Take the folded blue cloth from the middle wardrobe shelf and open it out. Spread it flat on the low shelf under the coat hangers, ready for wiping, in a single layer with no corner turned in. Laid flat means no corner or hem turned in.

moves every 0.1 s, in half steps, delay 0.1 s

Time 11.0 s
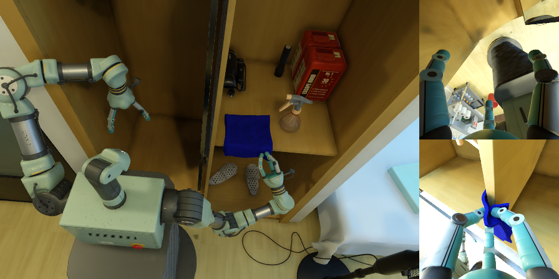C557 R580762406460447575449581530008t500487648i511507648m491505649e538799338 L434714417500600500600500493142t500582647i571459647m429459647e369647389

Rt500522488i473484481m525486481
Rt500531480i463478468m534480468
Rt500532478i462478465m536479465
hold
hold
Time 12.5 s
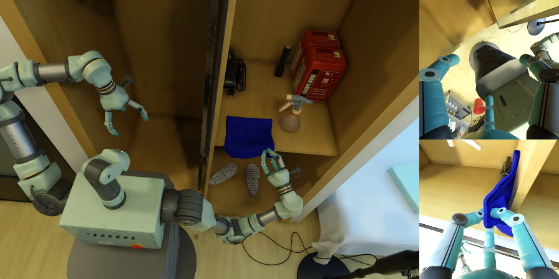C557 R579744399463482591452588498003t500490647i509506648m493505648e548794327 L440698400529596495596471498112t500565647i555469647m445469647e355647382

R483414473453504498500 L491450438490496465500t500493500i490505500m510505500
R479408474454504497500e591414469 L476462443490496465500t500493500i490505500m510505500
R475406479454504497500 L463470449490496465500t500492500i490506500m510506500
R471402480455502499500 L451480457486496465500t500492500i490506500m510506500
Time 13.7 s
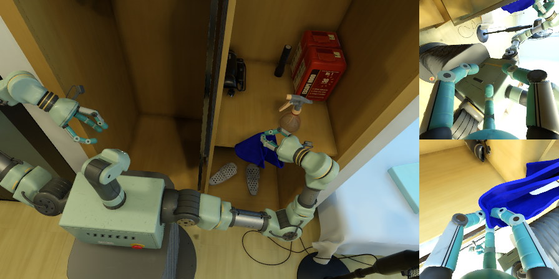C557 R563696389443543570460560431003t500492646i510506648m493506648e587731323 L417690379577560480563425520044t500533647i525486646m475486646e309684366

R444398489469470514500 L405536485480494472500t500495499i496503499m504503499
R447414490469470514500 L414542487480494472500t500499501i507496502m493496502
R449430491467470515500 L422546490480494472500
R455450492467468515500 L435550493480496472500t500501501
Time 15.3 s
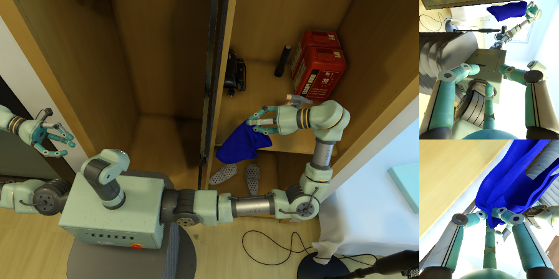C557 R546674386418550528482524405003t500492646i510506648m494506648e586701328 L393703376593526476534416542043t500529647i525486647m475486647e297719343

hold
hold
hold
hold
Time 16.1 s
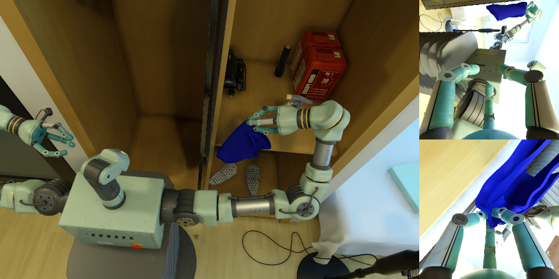C557 R547674386418550528482524405003t500492646i510506648m494506648e586701328 L393703376593526476534416542043t500529647i525486647m475486647e297719343

hold
hold
hold
hold
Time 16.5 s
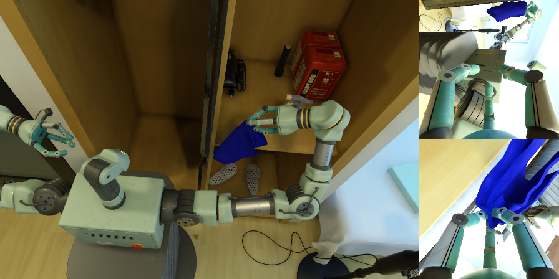C557 R547674386418550528482524405003t500492646i510506648m494506648e586701328 L393703376593526476534416542043t500529647i525486647m475486647e297719343

hold
hold
hold
hold
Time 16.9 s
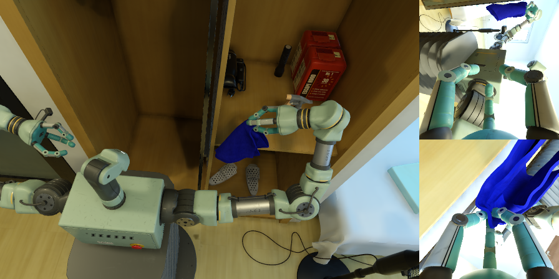C557 R547674386418550528482524405003t500492646i510506648m494506648e586701328 L393703376593526476534416542043t500529647i525486647m475486647e297719343

hold
hold
hold
hold
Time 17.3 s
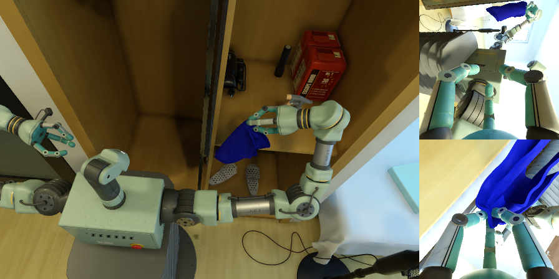C557 R547674386418550528482524405003t500492646i510506648m494506648e586701328 L393703376593526476534416542043t500529647i525486647m475486647e297719343

hold
hold
hold
hold
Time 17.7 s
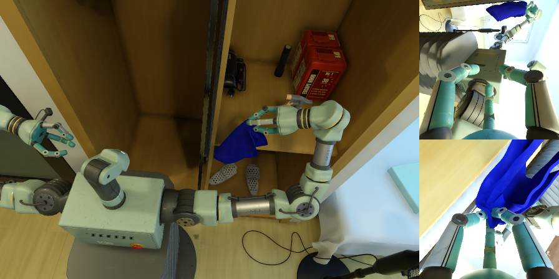C557 R547674386418550528482524405003t500492646i510506648m494506648e586701328 L393703376593526476534416542043t500529647i525486647m475486647e297719343

hold
hold
hold
hold
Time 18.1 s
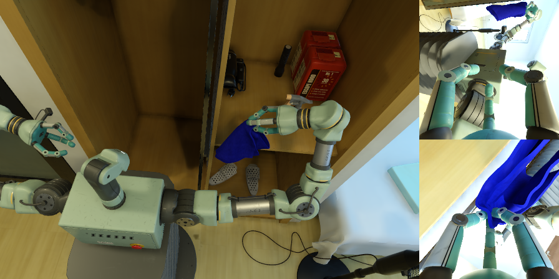C557 R547674386418550528482524405003t500492646i510506648m494506648e586701328 L393703376593526476534416542043t500529647i525486647m475486647e297719343

hold
hold
hold
hold
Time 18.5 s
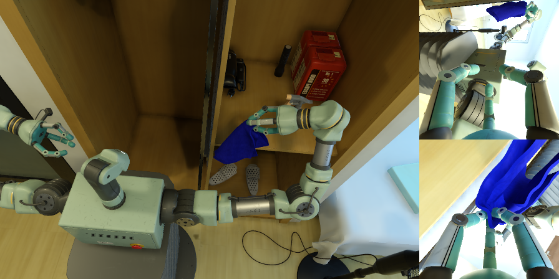C557 R547674386418550528482524405003t500492646i510506648m494506648e586701328 L393703376593526476534416542043t500529647i525486647m475486647e297719343

hold
hold
hold
hold
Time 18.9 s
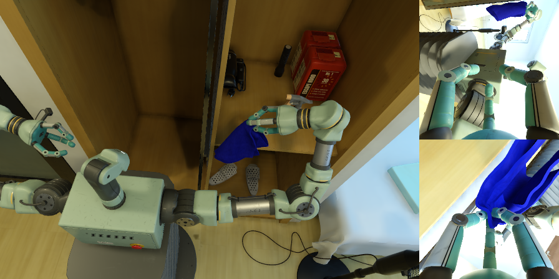C557 R547674386418550528482524405003t500492646i510506648m494506648e586701328 L393703376593526476534416542043t500529647i525486647m475486647e297719343

hold
hold
hold
hold
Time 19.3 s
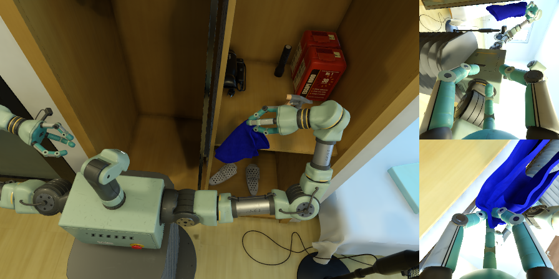C557 R547674386418550528482524405003t500492646i510506648m494506648e586701328 L393703376593526476534416542043t500529647i525486647m475486647e297719343

hold
hold
hold
hold
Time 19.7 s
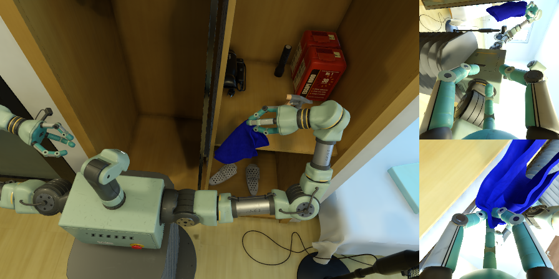C557 R547674386418550528482524405003t500492646i510506648m494506648e586701328 L393703376593526476534416542043t500529647i525486647m475486647e297719343

hold
hold
hold
hold
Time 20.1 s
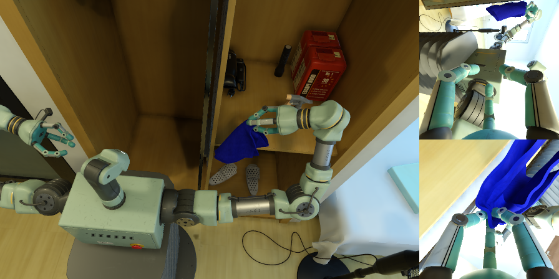C557 R547674386418550528482524405003t500492646i510506648m494506648e586701328 L393703376593526476534416542043t500529647i525486647m475486647e297719343

hold
hold
hold
hold
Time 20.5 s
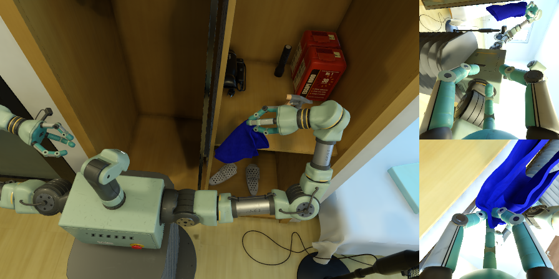C557 R547674386418550528482524405003t500492646i510506648m494506648e586701328 L393703376593526476534416542043t500529647i525486647m475486647e297719343

hold
hold
hold
R492514497497496508500 L496506497493500499500
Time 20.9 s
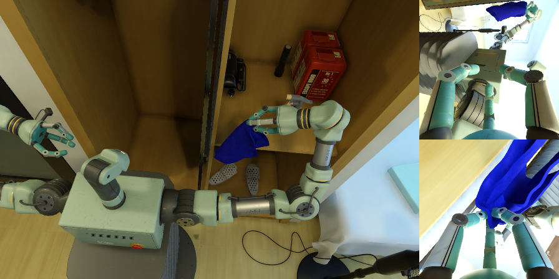C557 R547674386418550528482524405003t500492646i510506648m494506648e586701328 L393703376593526476534416542043t500529647i525486647m475486647e297719343

R485532496494492516500 L495514498486500498500
R474558497488488527500 L493526499478500495500
R470572496487484535500 L493534499472500493500
R465584496485482540500 L493540499468500493500
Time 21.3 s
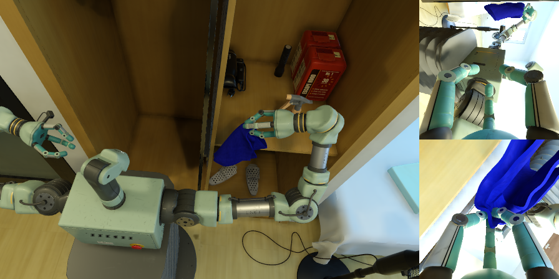C557 R543682385411540520485517403003t500492646i510506648m494506648e587710327 L392707376594521473532420551043t500529647i525486647m475486647e296721341

R463586495484480543500 L490540498467500491500
R461588496484480543500 L490540498467498491500e501526479
R460590494484480543500 L490540498467498491500
R458594495486480542500e491572471 L490540498465498492500
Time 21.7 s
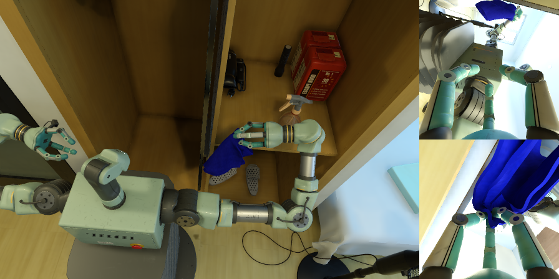C557 R536697384402518506495505400003t500492646i510506648m494506648e587727324 L391714376595510471527430566043t500529647i525486647m475486647e297725337

R457596493486480542500 L491542500465500492500
R453602493485480540500 L491542500465500492500
R452606491484484541500 L491542500468500493500
R448610489483500534500m533478466 L492540497468498493500
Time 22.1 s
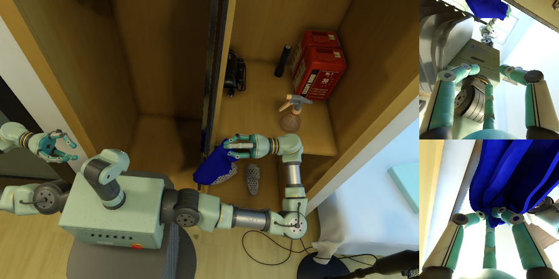C557 R528714383400494494506496400002t500492646i510505648m494506648e585737319 L389721376595498470524444579043t500529647i525486647m475486647e297727334

R447612485481516526500 L493540499468498493500
R443614482481530520500e451598413 L493540499465498492500
R441616481477536517500e441588402 L494542501465500492500
R439618482477538517500e432580397 L496544502467500491500e496484515
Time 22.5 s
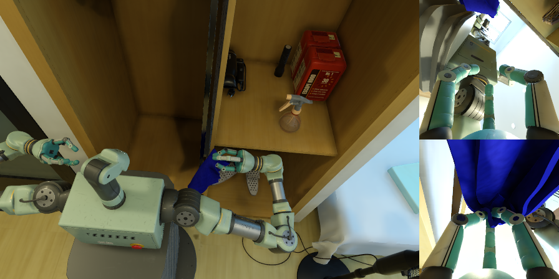C557 R519734381403479509495484401002t500492646i510505648m495506647e578753306 L388728376595487472520459589043t500529647i525486647m475486647e297727332

R439620482478538515500e425574400 L500546504468500493500e497478526
R437622483478538515500e419568406 L502546508468498493500e499478531
R433620485478538515500e412564411 L502546510466498494500e500484538
R431614490477540517500e407560420 L504546509465498492500e501488546
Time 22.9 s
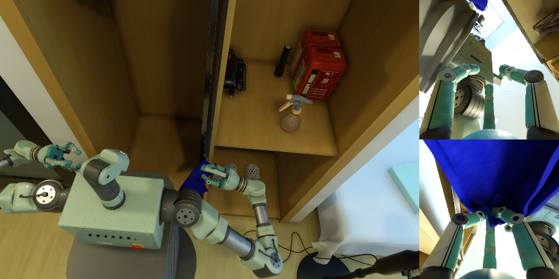C557 R508755379410473533475470408002t500492646i510505648m495506647e565766290 L388736378594477476518477595043t500529647i525486647m475486647e296724337

R428604496477540517500e400560427 L507548510465500492500
R425594504476538515500 L510548513467500491500
R422582512480536514500 L512550516467498491500
R413574527490528502500 L516552519467498491500
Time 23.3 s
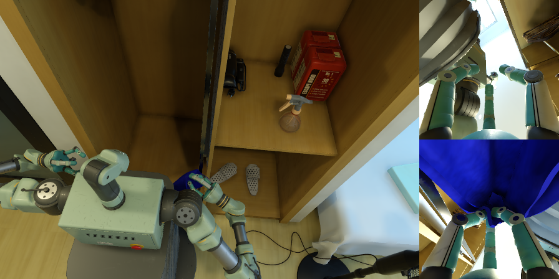C557 R496772380423470556459455421002t500492646i510505648m495506647e547776278 L389744381593467482517495598043t500529647i525486647m475486647e297723347

R404564540501520493500 L516554521467496491500e516524563
R396550557511512482500 L521556521468494488500e517538560
R393534568516508477500 L523560525470490488500e521548559
R395514578517506475500 L526562528472490487500e527556562
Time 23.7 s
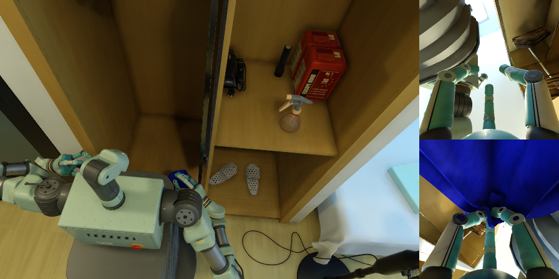C557 R478782389427473563449461424002t500492646i510505648m495506647e536788284 L392754385591458492515513598043t500529647i525486647m475486647e300729359

R398498585517504475500 L529562529472490487500e532560564
R404486593517504475500 L532564531471490485500
R413480598517506475500 L535566532469488486500
R427474600519512474500 L537566536469488486500
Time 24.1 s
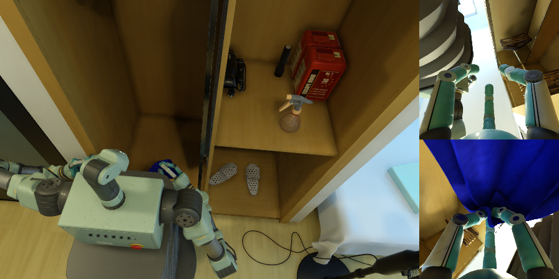C557 R460781404425477562442477422002t500492646i510505648m495506647e534798304 L397765391586450505511529595043t500529647i525486647m475486647e306740370

R444472597519518474500 L537566538470488488500
R464472583519526478500e570476659 L540564539472490487500
R481474568518532483500e563466640 L540564539473490488500
R495478560517536485500e532476611 L543564540472490487500
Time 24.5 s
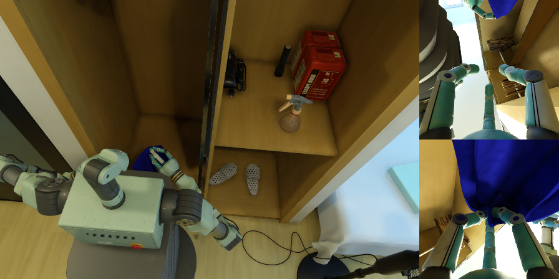C557 R452777420431478569430493429002t500492646i510505648m495505647e543797331 L403777399581445520508544589043t500529647i525486647m475486647e314753377

R499478560517540485500e497494583 L544566541472490487500
R505474562517542485500e470510563 L547570544471488485500
R507472563518544487500e454518548 L548570546471488485500
R513470562518544487500e448522540 L548570546469488486500
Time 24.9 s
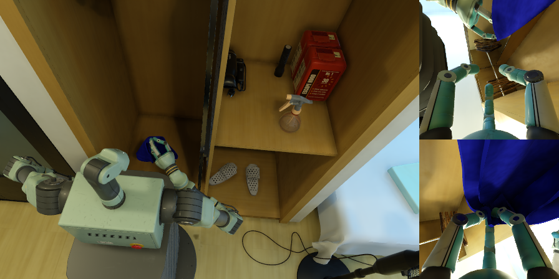C557 R452773431448475581415506447002t500491646i509505648m494505647e540797343 L410789407574442534508558581043t500529647i525486647m475486647e325766382

R518468562518544487500 L548570546470490488500
R521466563518542487500 L546570547470490488500
R521466565520542486500 L547570549469490486500e578560512
R521466565520542486500i462478465 L547570549469488486500e582556510
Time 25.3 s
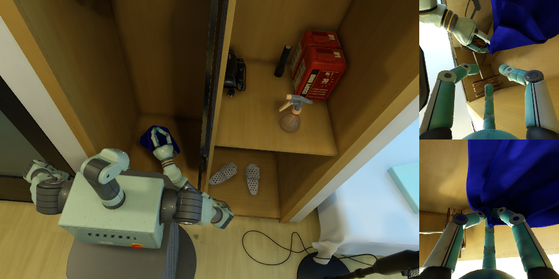C557 R456768442467469589406518471002t500491647i509505648m494504647e530801349 L418801416567443548509570571043t500529647i525486647m475486647e338778384

R523468564518544487500 L548570546469488486500e585552507
R519472555516538488500 L543560540473490488500
R516476543514530491500 L532546531478492490500
R510484526508518494500 L520528519
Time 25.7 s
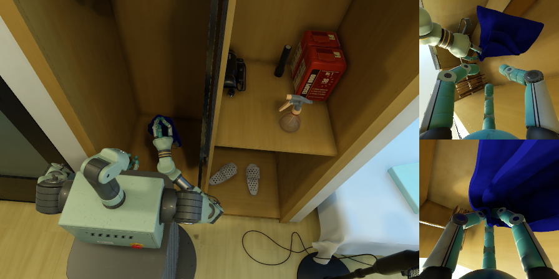C557 R459763453485461591404526495002t500491647i509505648m494504647e520803355 L425812424559447561512580559043t500529647i525486647m475486647e351786385

R505490511504510498500 L511514508
L504502503497498499500
hold
L501496497
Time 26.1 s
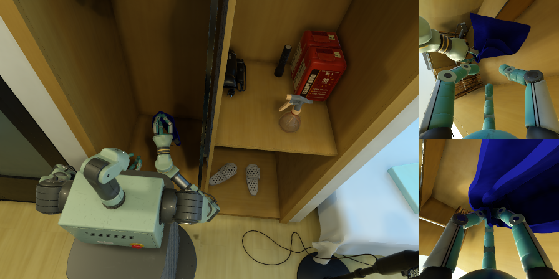C557 R460762455489460591404527500002t500491647i509505648m494504647e518803356 L426814426557448563512581557043t500529647i525486647m475486647e353787385

L501498497
hold
hold
R503498496
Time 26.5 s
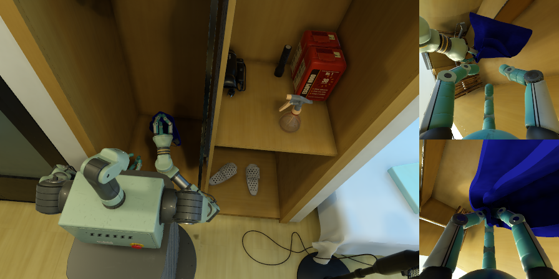C557 R460762455489460591404527500002t500491647i509505648m494504647e518803356 L426814426557448563512582557043t500529647i525486647m475486647e353787384

R503498496502500499500
hold
hold
hold
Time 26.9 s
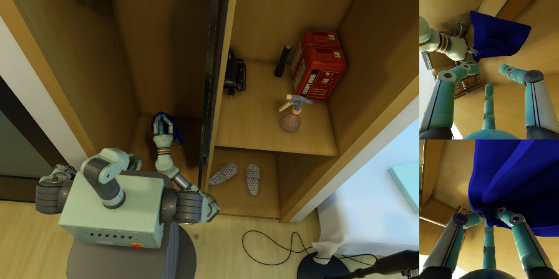C557 R460762454488460591404528500002t500491647i509505648m494504647e518803355 L426814426557448563512582557043t500529647i525486647m475486647e353787384

hold
hold
hold
hold
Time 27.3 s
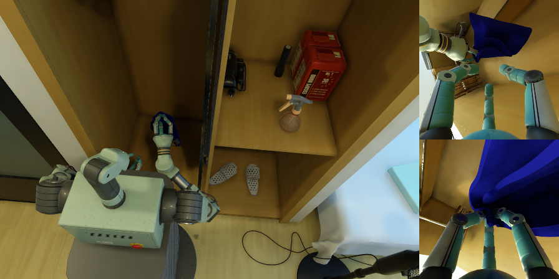C557 R460762454488460591404528500002t500491647i509505648m494504647e518803355 L426814426557448563512582557043t500529647i525486647m475486647e353787384

hold
hold
hold
hold
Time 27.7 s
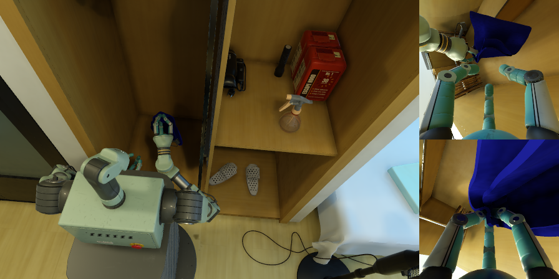C557 R460762454488460591404528500002t500491647i509505648m494504647e518803355 L426814426557448563512582557043t500529647i525486647m475486647e353787384

hold
hold
hold
hold
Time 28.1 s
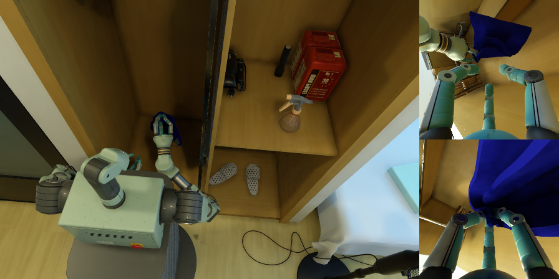C557 R460762454488460591404528500002t500491647i509505648m494504647e518803355 L426814426557448563512582557043t500529647i525486647m475486647e353787384

hold
hold
hold
hold
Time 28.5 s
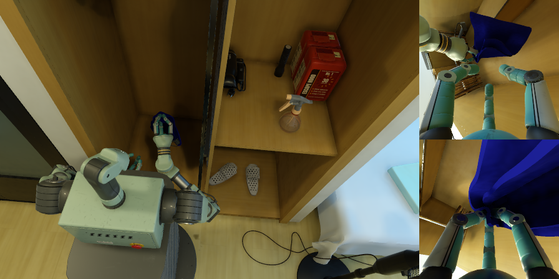C557 R460762454488460591404528500002t500491647i509505648m494504647e518803355 L426814426557448563512582557043t500529647i525486647m475486647e353787384

hold
hold
hold
hold
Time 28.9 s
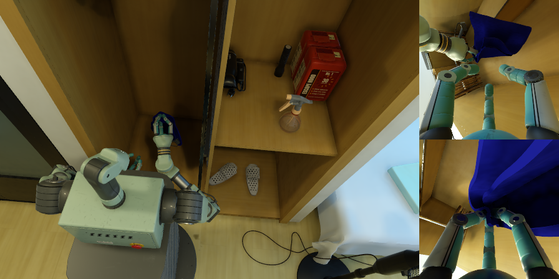C557 R460762454488460591404528500002t500491647i509505648m494504647e518803355 L426814426557448563512582557043t500529647i525486647m475486647e353787384

hold
hold
hold
L515490508498496496500
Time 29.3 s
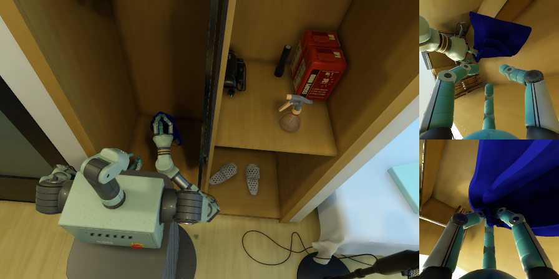C557 R460762454488460591404528500002t500491647i509505648m494504647e518803355 L426814426557448563512582557043t500529647i525486647m475486647e353787384

L531482519498492492500t500501500i501499500m499499500
L552470535497486484500
L563462546495480480500
L575456551494478478500t500501500e580516520
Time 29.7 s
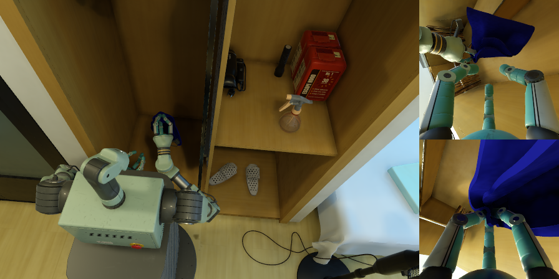C557 R460762454488460591404528500002t500491647i509505648m494504647e518803355 L433811431549445568514581556045t500530647i526485647m474485647e360789386

L577456552494478477500t500501500i501499500m499499500e587512521
L578454554494478477500t500501500
L575456551494478477500
L562462544495480480500i501500500
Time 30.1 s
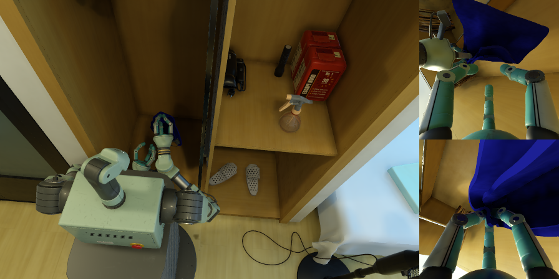C557 R460762454488460591404528500002t500491647i509505648m494504647e518803356 L445803441531441575518581556047t500531647i527484647m473484647e375791389

L546472532496486486500
R499496498 L525482517497492493500
L511490508
hold
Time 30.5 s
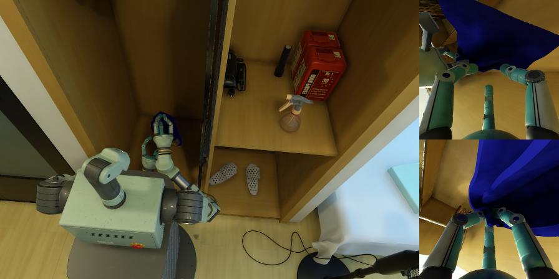C557 R460762454488460591404528500002t500491647i509505648m494504647e518803356 L451800446523441578520581556047t500531647i527484647m473484647e383792390

hold
hold
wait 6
L496498500499510487500
L492498502495520476500t500499500i499500500m500501500
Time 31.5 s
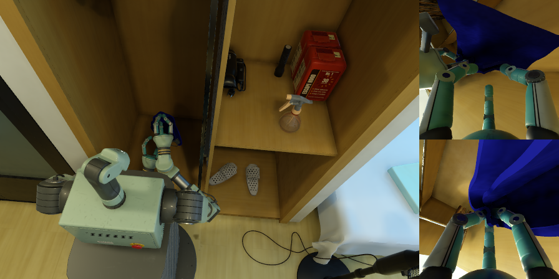C557 R460762454488460591404528500002t500491647i509505648m494504647e518803356 L451800446523441578521581555047t500531647i527484647m473484647e383792390

L490498502494528468500
L488500503493530466500i499501500m501501500e501486517
L488500503493530466500i499501500
L488498503491530467500t500499500
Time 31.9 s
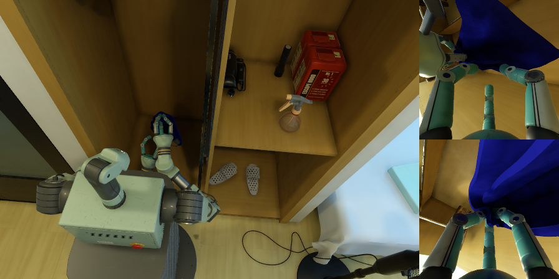C557 R460762454488460591404528500002t500491647i509505648m494504647e518803356 L449800447524439576546576546045t500530647i527485647m473485647e383790392

L488496503490530465500m501500500
L489496505490530465500i499501500m501501500
L490496507492530464500
L491496509493530466500m501500500
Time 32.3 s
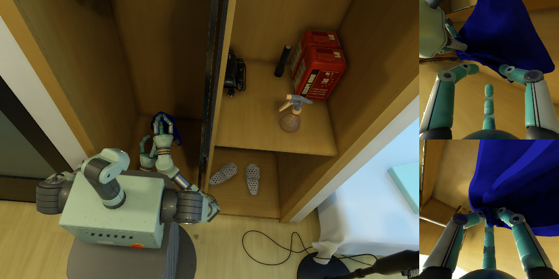C557 R460762454488460591404528500002t500491647i509505648m494504647e518803356 L447800448525438575568566532043t500530647i526486647m474486647e382788394

L491494509493530466500
L490492511493530466500e508484518
L491490513492530464500e511482519
L492490515493530466500
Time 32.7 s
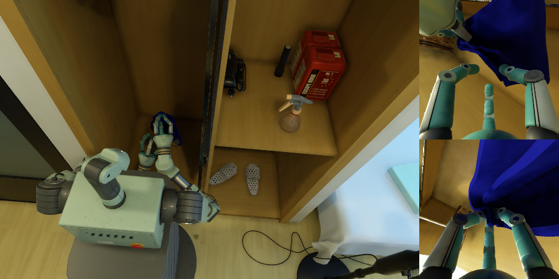C557 R460762454488460591404528500002t500491647i509505648m494504647e518803356 L446799450525436573584551516043t500530647i525486647m475485647e383786397

L498490514493526470500
L503488516494520477500
L514486516496512486500
L518484516498506492500
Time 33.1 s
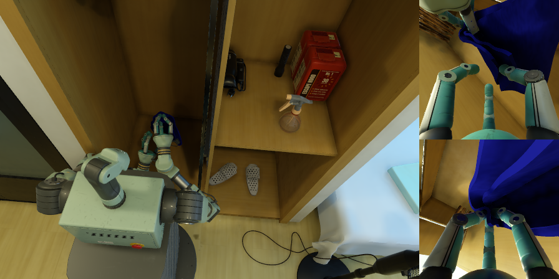C557 R460762454488460591404528500002t500491647i509505648m494504647e518803356 L446798453525435572592538502043t500530647i525486647m475485647e385784399

L518478511
L513472505
L511466499
L508464498
